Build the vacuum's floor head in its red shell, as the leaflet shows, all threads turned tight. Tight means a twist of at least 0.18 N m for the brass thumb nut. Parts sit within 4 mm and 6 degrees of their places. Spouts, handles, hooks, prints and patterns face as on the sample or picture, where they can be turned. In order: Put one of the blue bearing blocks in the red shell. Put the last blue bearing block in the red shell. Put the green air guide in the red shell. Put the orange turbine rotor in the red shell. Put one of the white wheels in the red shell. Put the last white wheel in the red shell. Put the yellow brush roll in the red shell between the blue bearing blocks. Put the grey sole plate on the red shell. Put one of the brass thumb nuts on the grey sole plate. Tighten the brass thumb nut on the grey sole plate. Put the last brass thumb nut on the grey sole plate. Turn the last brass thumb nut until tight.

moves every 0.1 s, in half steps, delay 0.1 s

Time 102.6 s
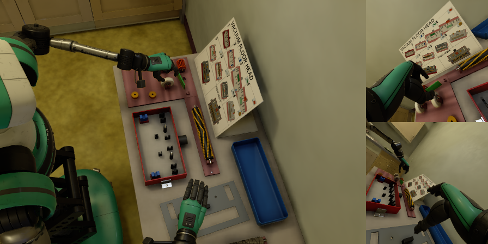C562 R519804345514577563517436575096t515488623i521606624m504606625r487607622l472604602e432789271 L503818472526596512409529470023t515480624i515427625m507457574r490460566l478460559e383778479

L560522569490494520500
L543536547487494525500
L525540524486496528500
L511534507487496523500
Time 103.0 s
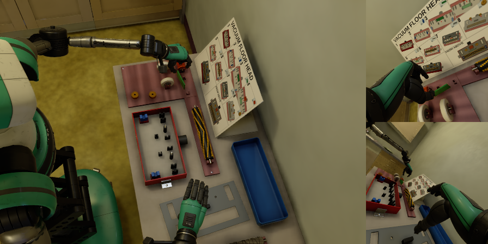C562 R519804345514577562517436575096t515488623i521606624m504606625r487607622l472604602e432789271 L513825485510599505407511464023t515480624i515427625m507457574r490460566l478460559e399777477

L504522501492498515500
L502510499498498507500
hold
L499500498500500500500
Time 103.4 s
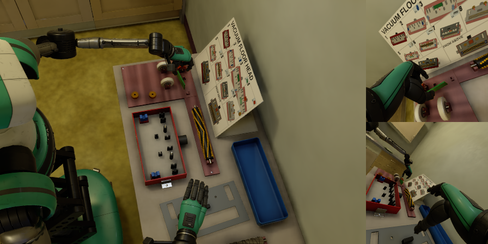C562 R519804345514577562517436575096t515488623i521606624m504606625r487607622l472604602e432789271 L514829486500600500408500462023t515480624i515427625m507457574r490460566l478460559e407777474

hold
L498498501
L499510503t500495500i500504500
L497534505t500490500i500510500
L497550505t500497500i500503500
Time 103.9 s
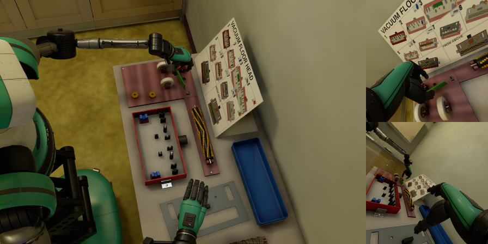C562 R519804345514577563517436575096t515488623i521606624m504606625r487607622l472604602e432789271 L514831486500600500408500462020t515478624i515429625m507457574r490460566l478460559e407777474

L499548503
L500538500t500497500i500503500
L500528500t500497500i500504500
L500520500t500496500
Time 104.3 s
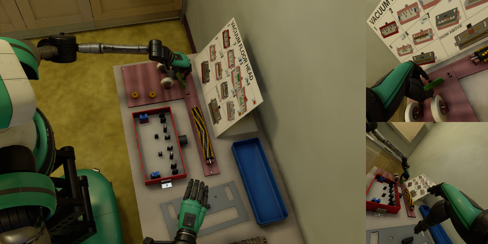C562 R519804345514577563517436575096t515488623i521606624m504606625r487607622l472604602e432789271 L513840487500600500408500462013t515473624i516433625m507457574r490460566l478460559e407779472

L499514498
L500508500t500494499i500506499m500500499r500500499
Lt500501500i499500500m500500501r499500500
Lt500497499i500504499m499500500r500500499
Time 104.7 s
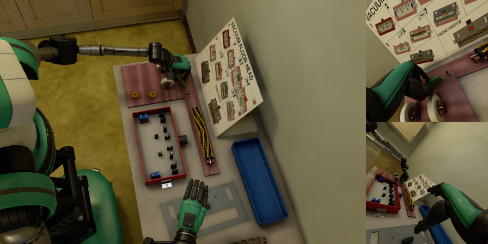C562 R519804345514577563517436575096t515488623i521606624m504606625r487607622l472604602e432789271 L513843486500600500407500462006t515469624i516438625m507457573r490460566l478460559e408780470

Lt500501501i500498501m500500501r500500501
Lt500497500i500503500r501500500
Lt500498501i500502501r500500501
Lt500495500i501505500
Li501505500
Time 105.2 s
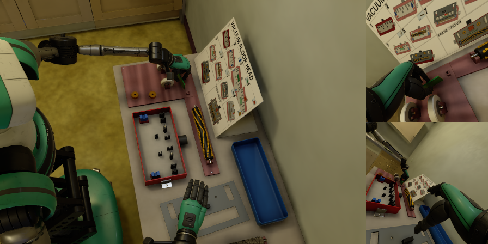C562 R519804345514577563517436575096t515488623i521606624m504606625r487607622l472604602e432789271 L513843486500600500407500462004t515467624i516440626m507457574r490460566l478460559e408780470

Lt500495500i501506500
Lt499496500i500505500
Lt499496500i500505500
Lt500497500
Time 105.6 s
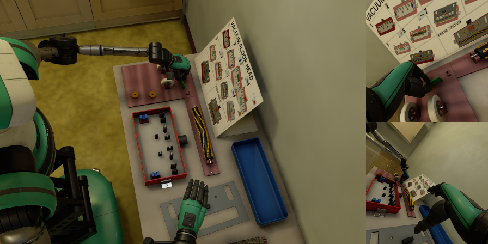C562 R519804345514577563517436575096t515488623i521606624m504606625r487607622l472604602e432789271 L513843487500600500407500462000t515463625i516445626m507457574r490460566l478460559e408780470

Lt501496498i501505498m500500499r500500499
Lt501492497i501509496m500500497r500500497l501500498
Lt501488495i502512495
Li502511496m500500497r500500497l501500497
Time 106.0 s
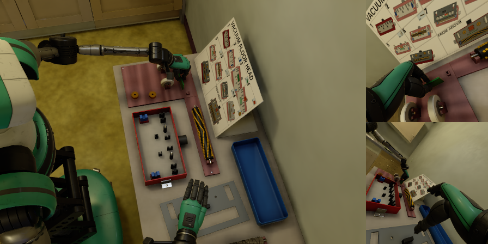C562 R519804345514577563517436575096t515488623i521606624m504606625r487607622l472604602e432789271 L513843487500600500407500462000t515462624i516447625m507457572r490460564l479460558e408780470

Lm500500497r500500497
Lt502490497m500500497r500500497l500500498
Lm500500497r500500497l500500498
hold
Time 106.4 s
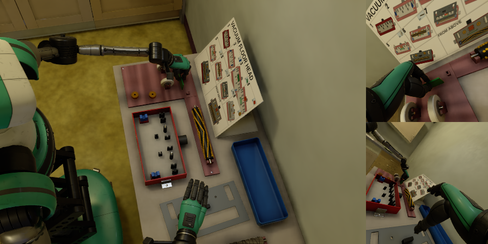C562 R519804345514577563517436575096t515488623i521606624m504606625r487607622l472604602e432789271 L513843487500600500407500462000t515461624i517447626m507457569r490460561l479460555e408780470

Lm500500497r500500497l500499498
hold
L500496500
L500490500m500500497r500499498l500499498e499492509
L500482500
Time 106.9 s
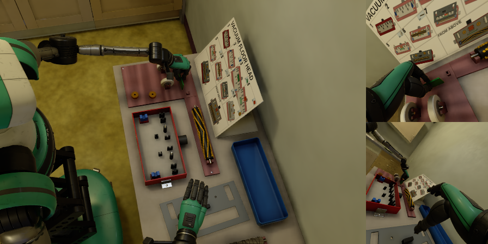C562 R519804345514577563517436575096t515488623i521606624m504606625r487607622l472604602e432789271 L513843486500600500407500462000t515461624i517447626m507457566r490460558l479459553e408780470

L499476498
L500462500m500499499r499499499
L498446501
L496428493502502499500
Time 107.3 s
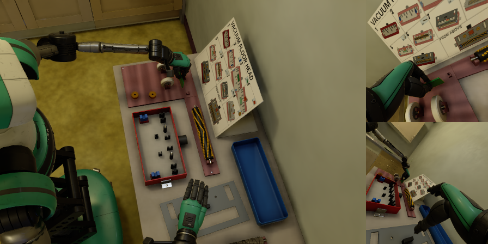C562 R519804345514577563517436575096t515488623i521606624m504606625r487607622l472604602e432789271 L513837486500600500408500462000t515461624i517447626m507456563r490459557l478459551e407778473

L491416480m500499500r500498499
L486422456502502499500
L477446430502502499500
L473470410502502499500
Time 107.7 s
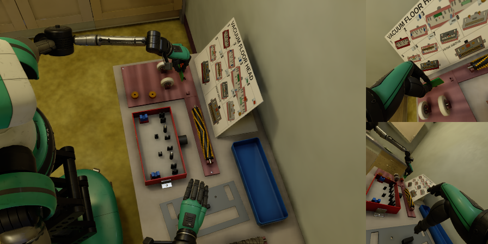C562 R519804345514577563517436575096t515488623i521606624m504606625r487607622l472604602e432789271 L512821482501600501407502463000t515461624i517447626m507455563r490458556l478459551e404775477

L470486402502502499500
L471496400502502499500
L471500400502502499500
L469500401502502499500
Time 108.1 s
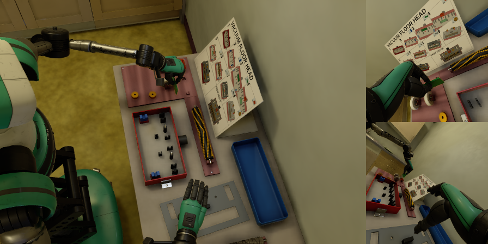C562 R519804345514577563517436575096t515488623i521606624m504606625r487607622l472604602e432789271 L506817461502600503407503464000t515461624i517447626m507455563r490457556l478459551e401778476

L469502401502502499500e506518481
L472500402502502499500
L471500400502504499500
L469504401
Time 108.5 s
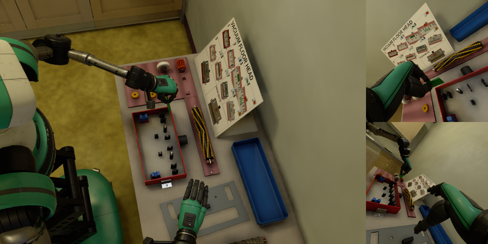C562 R519804345514577563517436575096t515488623i521606624m504606625r487607622l472604602e432789271 L500817440504600505406505466000t515461624i517447626m507455563r490457556l478459551e402783471

L470508402502502499500
L472524408
L478546419502502499500
L485560442502502499500
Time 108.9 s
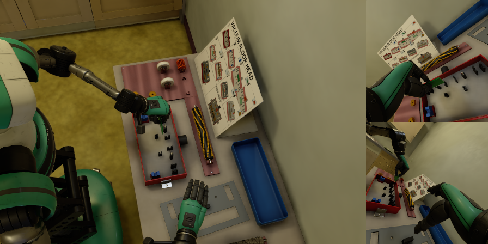C562 R519804345514577563517436575096t515488623i521606624m504606625r487607622l472604602e432789271 L494820419505600506406507467000t515461624i517447626m507455563r490457556l478459551e405789463

L493564471502502499500
L498556492502502499500e491506497
L498542501502502499500
L501524502
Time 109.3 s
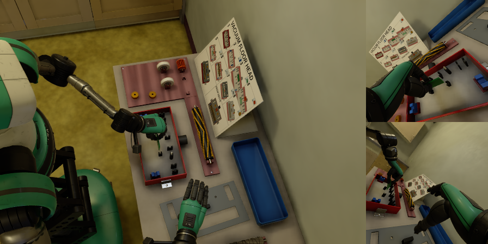C562 R519804345514577563517436575096t515488623i521606624m504606625r487607622l472604602e432789271 L491832410505600508405507469000t515461624i517447626m507455563r490457556l478459551e403793458

L500510500499500498500
hold
hold
L503502501501500497500
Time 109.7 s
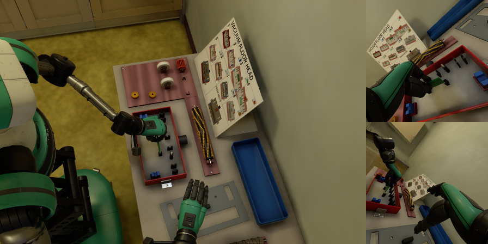C562 R519804345514577563517436575096t515488623i521606624m504606625r487607622l472604602e432789271 L491836411506599508405509469000t515461624i517447626m507455563r490457556l478459551e403793458

L503504503501500496500
L503506501t503489497
L501508502
L500508500
